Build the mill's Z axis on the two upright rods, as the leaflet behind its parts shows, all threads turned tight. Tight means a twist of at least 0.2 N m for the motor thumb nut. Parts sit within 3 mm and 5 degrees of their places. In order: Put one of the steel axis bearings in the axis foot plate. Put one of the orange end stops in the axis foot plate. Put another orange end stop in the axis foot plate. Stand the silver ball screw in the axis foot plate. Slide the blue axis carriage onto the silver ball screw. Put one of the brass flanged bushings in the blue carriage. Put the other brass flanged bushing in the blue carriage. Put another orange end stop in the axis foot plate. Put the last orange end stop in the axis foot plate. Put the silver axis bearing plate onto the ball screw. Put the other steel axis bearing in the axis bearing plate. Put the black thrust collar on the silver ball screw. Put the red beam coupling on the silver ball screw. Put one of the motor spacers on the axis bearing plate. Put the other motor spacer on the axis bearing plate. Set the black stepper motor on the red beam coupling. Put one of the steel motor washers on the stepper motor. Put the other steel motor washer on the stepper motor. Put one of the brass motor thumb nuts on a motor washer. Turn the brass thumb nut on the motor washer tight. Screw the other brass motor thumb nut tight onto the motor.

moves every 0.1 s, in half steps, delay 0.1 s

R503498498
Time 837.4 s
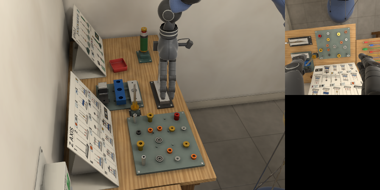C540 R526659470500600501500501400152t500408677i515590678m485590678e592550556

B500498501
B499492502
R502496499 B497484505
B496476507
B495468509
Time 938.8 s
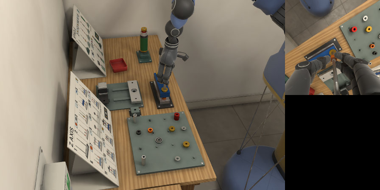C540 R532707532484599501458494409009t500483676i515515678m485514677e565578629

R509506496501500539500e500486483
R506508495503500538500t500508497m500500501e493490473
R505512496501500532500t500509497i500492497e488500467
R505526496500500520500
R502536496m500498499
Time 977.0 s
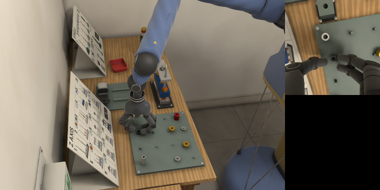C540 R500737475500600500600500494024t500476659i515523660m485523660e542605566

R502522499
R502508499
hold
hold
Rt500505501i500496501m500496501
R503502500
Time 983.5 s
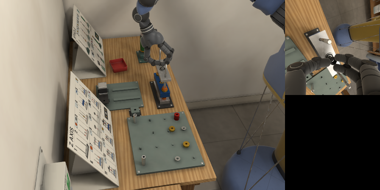C540 R528697547538592488587461471008t500484658i515515660m485513660e566587641

R506502495512500536500
R506502495512500536500
R506504498512500536500
R503506498511500532500e511482502
R503508498507500522500
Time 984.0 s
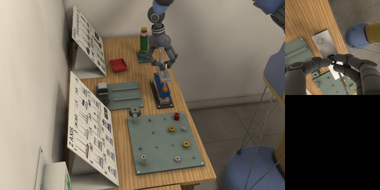C540 R528699547507600498595492468008t500483658i515514659m485513659e570582643

R503512498503500510500t500502500i500496499m500497499
R502510499t500501500i500499500m500499500
R502504499t500500499i500501500m500501500
Rt500498499i500502500m500502500
Rt500497500i500503500m500504500
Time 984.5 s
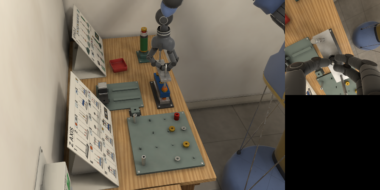C540 R528701547500600500595500468010t500482658i515515660m485513660e570582643

Rt500496500i500504500m500505500
Ri500504500
Ri500502500m500504500
Ri500501500
Ri500501500
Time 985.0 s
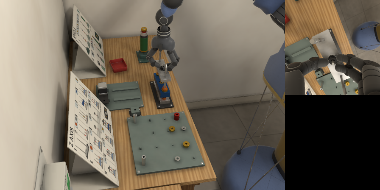C540 R528701547500600500595500468019t500478658i515520660m485519660e570582643

hold
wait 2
R502484499
R505470496
R518452487501504502500
R534444475501508502500t500496500i500504500m500505500e514470492
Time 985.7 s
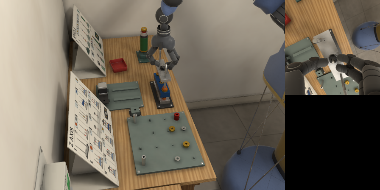C540 R529697547500600500595500468020t500478658i515520660m485520660e572579643

R558458457500514500500t500494500i500506500m500506500e505474484
R577482443502520499500e492486476
R585496437502524499500e485494469
R584500432499524498500e484494462
R582504429499526498500t500500501e479496456
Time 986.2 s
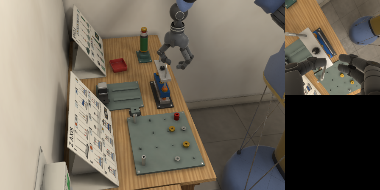C540 R546691534499600501588501453031t500472658i515526660m485526660e571573635

R574514425499528498500e469502445
R552532426499528498500e461514437
R526548428499528498500e454526435
R497564432499530498500e448542434
R476572438499528498500e448552437
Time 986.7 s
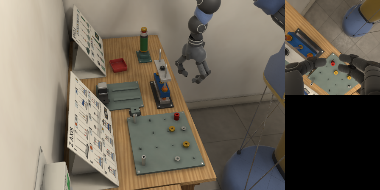C540 R559699516499600501573501432032t500472659i515526660m485526660e560577616

R462578446499526498500e451558441
R456578451498524501500
R454574455498522501500
R457568459498520501500
R469550471500514503500
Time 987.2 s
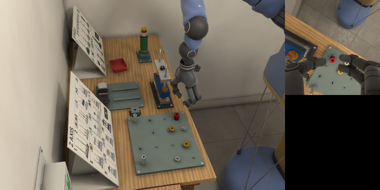C540 R548719502501600501556500417032t500472659i515526660m485526660e549591600

R481530482500510503500e487524482
R491512492e495510494
hold
hold
hold
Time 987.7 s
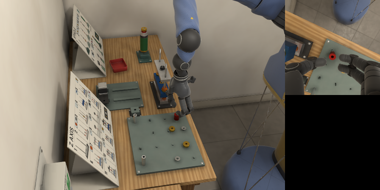C540 R544726499500600500551500414032t500472659i515526660m485526660e548594598

hold
R500512500500508500500
R498528501500514500500
R498542501500510500500
R500544500500504500500
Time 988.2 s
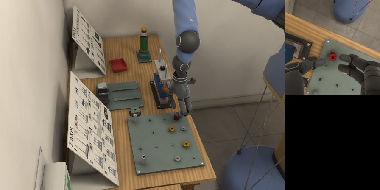C540 R544730499500600500546500411032t500472659i515526660m485526660e546598597

R503534500
R503520500e495514496
R502508499
hold
hold
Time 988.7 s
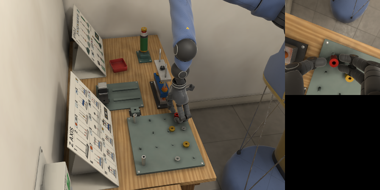C540 R544737499500600500545500411032t500472659i515526660m485526660e544602596

Rt500505500i500496500m500496500
Ri500495500m500495500
Rt500505500
Rt500503500i500495500m500495500
Rt500503500i500495500m500495500
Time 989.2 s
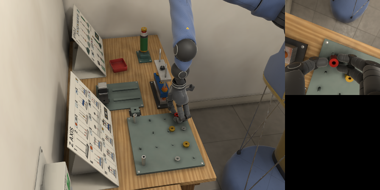C540 R544737499500600500545500411021t500478659i515521660m485521660e544602596

Ri500495500
Rt500503499i500495500m500495500
Rt500504499i500499500m500495500
Rt500499500i500501500
Rt500501499i500498499m500499499
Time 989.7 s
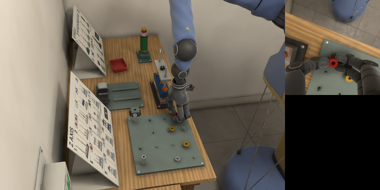C540 R544737499500600500545500411014t500480659i515517660m485516660e545602596

Rt500504498i500496498m500498498
Rt500504498
Rt500504498
Rm500497499
Rt500505498i500495498m500496498
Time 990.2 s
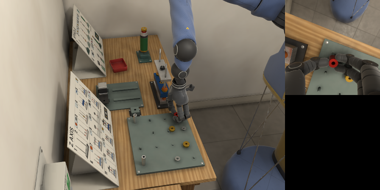C540 R544737499500600500545500411013t500481658i515517660m485516660e544602596

hold
hold
R503484498
R506468501
R516450511500494500500
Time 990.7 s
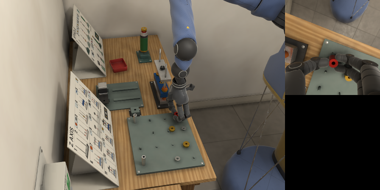C540 R544734499500600500545500411013t500481658i515516660m485516660e545600597

R527442523500488500500
R544434539500480500500e529452546
R554428552500474500500m500495498e537444560
R555422561500470500500t500505498i500494498
R543420565502466499500m500494497
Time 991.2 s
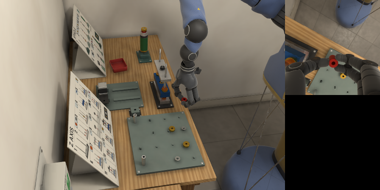C540 R555717511499600499561500421012t500481658i515516660m485515660e554587611

R518422568502464499500t500506497i500494497
R491424572502464499500e554460582
R461432569502464499500i500494497e552468576
R438440564502464499500e543478565
R421448558502468499500e533488551
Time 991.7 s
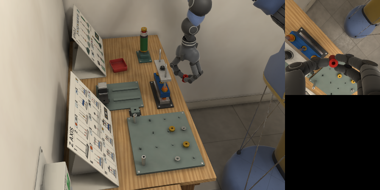C540 R550699529500600499584500445012t500481658i515516660m485515660e567577632

R413454554503470500500e526490538
R415458550501472502500e523490528
R422460546501474502500e520490520
R443468535501482502500e511492512
R464480522501488502500
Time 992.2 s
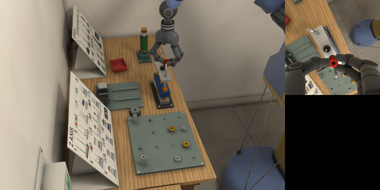C540 R529688542501600499594499466012t500481658i515516660m485515660e573574639

R484490509
hold
hold
R503496498501500502500
R503498500
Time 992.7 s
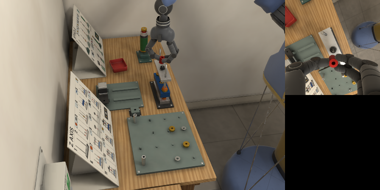C540 R527687543500600500595500468012t500481658i515516660m485515660e573574639

R505504506501500494500
R508512514500500490500
R509520516500500490500
R509522516498500491500
R506522508
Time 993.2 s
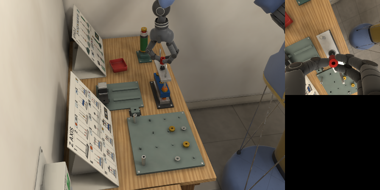C540 R528691547507600500595493469012t500481658i515516660m485515660e572577641

R504520502t500505498
R502518499
R502512499t500504499i500495498m500495498
R502506499t500501499i500498499m500498499
Rt500499500i500501500m500501500
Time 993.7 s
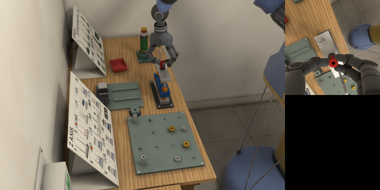C540 R528696547508600499595493469013t500481658i515516660m485515660e570580642

Rt500498500i500502500m500502500
Rt500497500i500504500m500504500
Rt500496500i500505500m500505500
Rt500495500i500506500m500507500
Rt500498500m500505500
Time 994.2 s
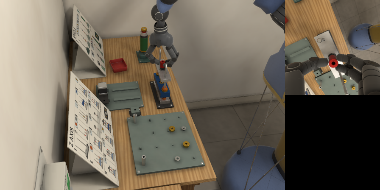C540 R528696547508600499595493469023t500476658i515522660m485521660e570580642

R503496498i500502500
hold
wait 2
R502484499
R500468497e509484496
R491446494e512472489
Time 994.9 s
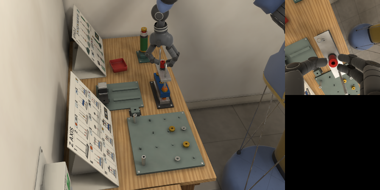C540 R528694547508600499595493469026t500475658i515524660m485524660e572578641

R474432489t500503501i500497500m500497500e507470480
R447440475501500502500t500503499i500498499m500498499e492474459
R424462462t500502500i500497500m500497500e476484438
R419488448502502503500t500502499i500498499m500499499e464496427
R429508438501502504500t500500501i500499500m500499500e458508427
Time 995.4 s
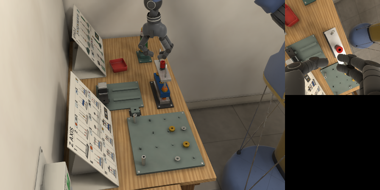C540 R515682541507600500595493468021t500478658i515521660m485521660e569572629

R446530428t500501499i500498499m500498499e454520427
R463550423499500506500t500500501i500500501m500500501e453532430
R473564420500500507500
R479570421t500499501
R482570422
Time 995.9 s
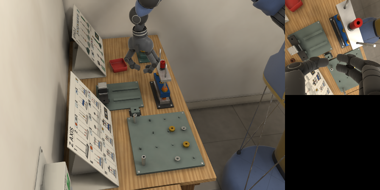C540 R503693522504600500595496468020t500478659i515520660m485521660e557579609

R482570422499502506500
R483572423e462548431
R483570423499500506500e465548429
R484566425e469548431
R486562431498500504500
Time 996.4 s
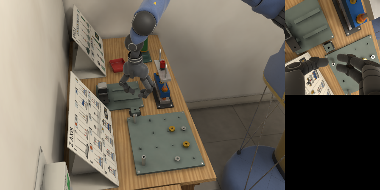C540 R497712502502600501595498467021t500478659i515521661m485521660e548590590

R490544450
R495528469500502503500
R499510486
R502502493500500503500
hold
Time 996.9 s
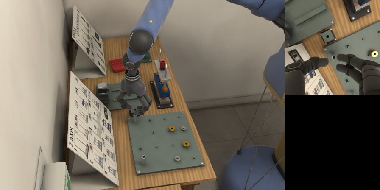C540 R495721493501600500594500466021t500478659i515521661m485521660e545596583

hold
R502512499
R503528498
R503542498
R505544496
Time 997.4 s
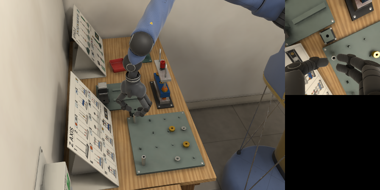C540 R495725492500600500594500467021t500478659i515521661m485521660e544599582

R504534499
R504520499
R502508499
hold
R502498499
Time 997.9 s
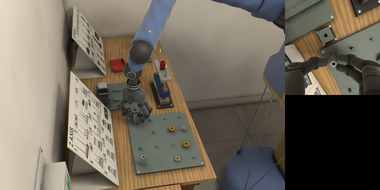C540 R495732492500600500594500467021t500478659i515521661m485521660e543603582

Rt500505500i500495500m500496500
Ri500494500m500495500
Rt500505500m500495500
Rt500504500i500494500m500495500
Rt500503500i500494500m500495500
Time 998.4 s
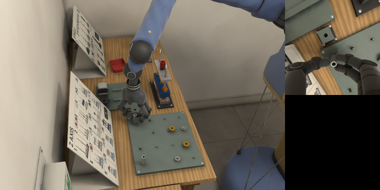C540 R495733492500600500594500467009t500483659i515514661m485516660e543603582

Rt500503500i500494500m500495500
Rt500499499i500499499m500495499
Rt500500499i500499499m500499499
Rt500502498i500498498m500499499
Rt500504498m500499499
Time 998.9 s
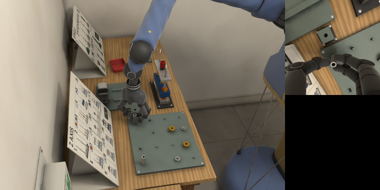C540 R495732492500600500594500467005t500484659i515511660m485512660e543603582

hold
Ri500497499m500498499
hold
hold
R502484499t500503499m500497499e502492493
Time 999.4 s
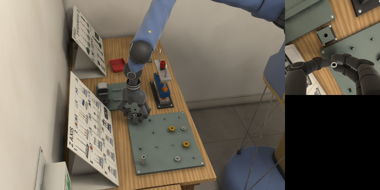C540 R495732492500600500594500467003t500485658i515509660m485512660e543603582

R504468499
R508452504
R517444512
R530434527
R543426541e522456553
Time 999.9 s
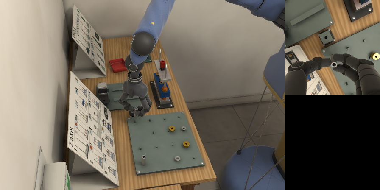C540 R498721495500600500594501467002t500486658i515509660m485511660e546595587

R550418547e529448559
R554418549t500504499i500497499m500496498e533448561
R554420549500498497500t500504498e534452562
R551420549
R551418549t500504498i500496499m500495498
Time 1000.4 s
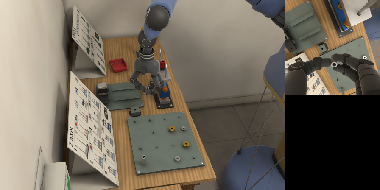C540 R511700509499600500595500468002t500486658i515509660m485511660e555580605

R551418549
R553418548502498499500
R553420548e546458555
R552422546e547460553
R547430543e545464547
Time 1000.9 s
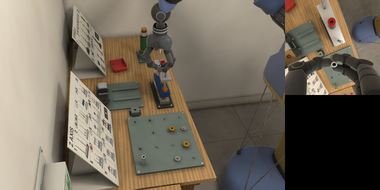C540 R525680522499600500595501468001t500486658i515509661m485511660e567569622

R533448531e540462527
R520466517e536460508
R511482504i500497498m500497498e520474500
Rt500503499e506492501
R502498499
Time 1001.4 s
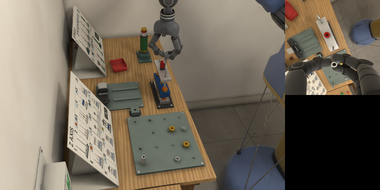C540 R529672527500600500595500468001t500486658i515509660m485511660e575561625

hold
Rt500503498m500497499
hold
hold
R503496498
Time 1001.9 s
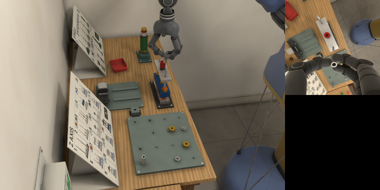C540 R529672527500600500595500468002t500486658i515508660m485511660e575561625

hold
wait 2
R506504508498500497500
R509510516496500495500
R509516518495500494500
R508520514496500495500
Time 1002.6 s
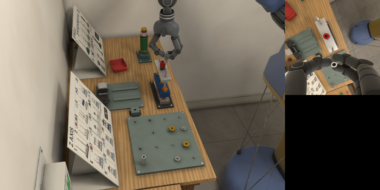C540 R530674530502600499595497468002t500486658i515508660m485511660e575564629

R506524508498500497500
R504528502
R503542498e486520501
R503558498
R502566499
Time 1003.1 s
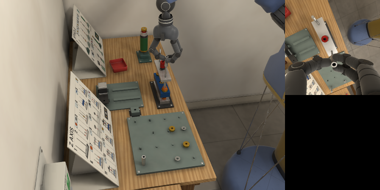C540 R531683531505600497595495468002t500486658i515508660m485511660e571569630

R503560500
R503544500
R503524498t500503499i500498499m500498499
R503510498t500501500i500499500m500499500
Rt500499500i500501500m500501500
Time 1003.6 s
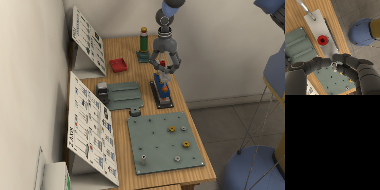C540 R531695531505600497595494468002t500486658i515508660m485511660e567575631

Rt500498500i500502500m500502500
R502498499t500496500i500504500m500504500
Rt500495500i500505500m500505500
Rt500494500i500510500m500507500
Rt500498500i500507500m500504500
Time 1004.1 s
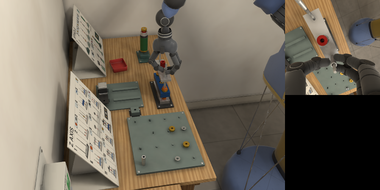C540 R531696531505600497595495468011t500481659i515513660m485515660e567575631

hold
Ri500501500
hold
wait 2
R503482498e507488500
R503464498
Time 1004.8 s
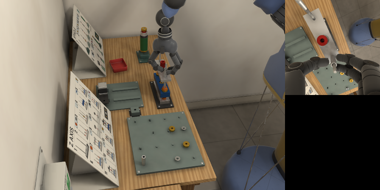C540 R531695531505600497595494468017t500480659i515519660m485518660e568574631

R504438495
R502428483t500498500i500502500m500502500
R501454447
R502494412501500502500e470490423
R501522390e457502402
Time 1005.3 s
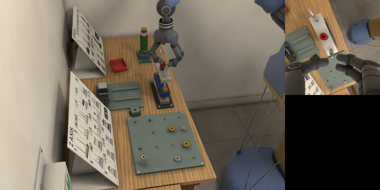C540 R531683524504600497595495468020t500478659i515520660m485520661e568568622

R503528386501500502500e456510401
R503530390e458518404
R503530393500502503500
R497532392
R490534393500500503500
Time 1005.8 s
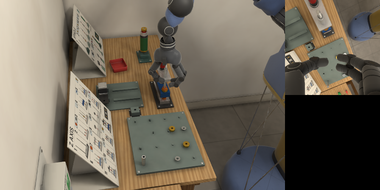C540 R531691496503600498595496468020t500478659i515521660m485520661e558571595

R483538393e471528394
R477540395500500503500
R469542401
R462542406500502503500
R455544409
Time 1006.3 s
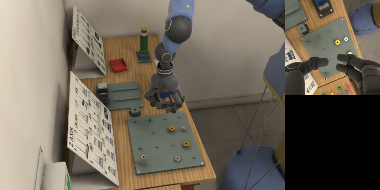C540 R525702468503600499595497468020t500478659i515521660m485520661e552580567

R450546410501500504500e491546394
R449548411e496546394
R452546411501500504500e498552394
R451544417e502556399
R456542423e505556406
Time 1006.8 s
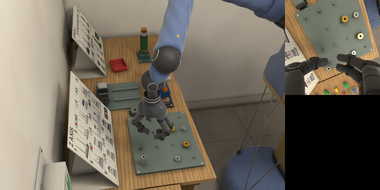C540 R512715444502600501594499467020t500478659i515521660m485520661e552592538

R464530442
R477518462
R489506486
R498500497
R501496502500500503500
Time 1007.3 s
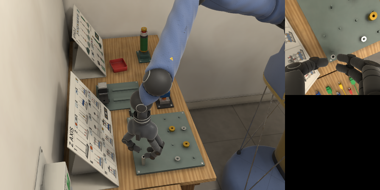C540 R506721433501600500594499467020t500478659i515521660m485520661e553599527

hold
R500500500
R500514500
R501528502
R502540503
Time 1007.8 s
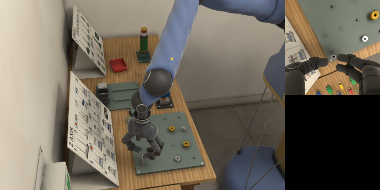C540 R506723433500600500594500467020t500478659i515521660m485520661e552601527

R501542502
R503536500
R503522498
hold
R502500499
